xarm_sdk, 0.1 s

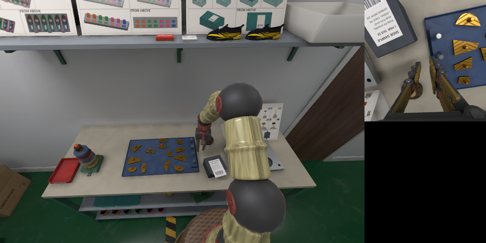R 556 -124 117, 0 0 -100, 38 93 0, 21. Base. Camera 56 166 950, 67 -21 -72, -30 -95 0
arm.set_servo_cartesian([555.6, -123.7, 116.8, -179.8, -0.1, 157.9])
arm.set_gripper_position(135)
base.move(0.0, 0.0, 0.0)

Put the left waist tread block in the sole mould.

arm.set_servo_cartesian([564.8, -76.9, 115.3, -180.2, -0.2, 159.9])
base.move(0.2, 0.1, 0.0)
